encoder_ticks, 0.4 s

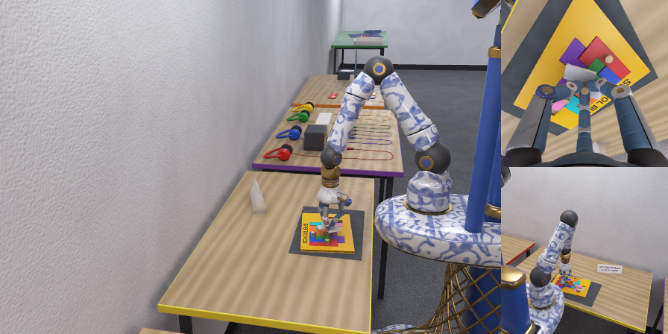R joints 26 31 32 133 -39 25 22, 388 18 69, 0 1 -100, 95 30 0, 6, tips 0 -11 145, 10 6 145, -9 5 145. Torso joints 550. Base. Camera 269 1596 899, 23 -90 -36, -97 -24 -3
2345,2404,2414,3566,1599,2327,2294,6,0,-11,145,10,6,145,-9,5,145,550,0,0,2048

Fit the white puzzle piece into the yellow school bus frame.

2496,2403,2384,3550,1627,2328,2266,0,0,1,139,-7,-4,135,7,-4,135,550,0,0,2048
